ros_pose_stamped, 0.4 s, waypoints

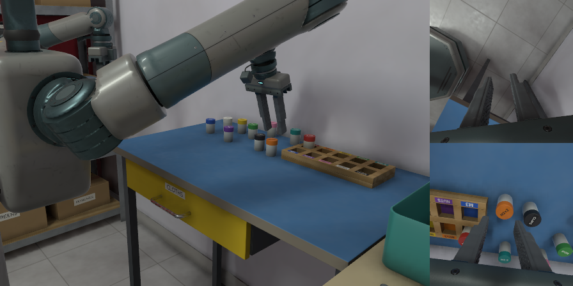R 664 -149 866, 31 -1 -95, -1 100 -1, 44. L 422 432 906, 0 0 -100, 77 64 0, 30. Base. Camera -170 -836 1155, 63 72 -30, 75 -66 1
right_pose: {position: {x: 0.6643, y: -0.1491, z: 0.8658}, orientation: {x: -0.005, y: 0.987, z: -0.005, w: 0.158}}
right_gripper: {position: 0.0443}
left_pose: {position: {x: 0.4219, y: 0.4322, z: 0.9064}, orientation: {x: 0.425, y: 0.905, z: -0.001, w: 0.001}}
left_gripper: {position: 0.0300}
base: {forward: 0.0000, left: 0.0000, turn_left: 0.000}

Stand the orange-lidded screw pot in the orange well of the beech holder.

right_pose: {position: {x: 0.6603, y: -0.1462, z: 0.8218}, orientation: {x: -0.004, y: 0.988, z: -0.001, w: 0.157}}
right_gripper: {position: 0.0449}
left_pose: {position: {x: 0.4219, y: 0.4320, z: 0.9066}, orientation: {x: 0.425, y: 0.905, z: -0.001, w: 0.001}}
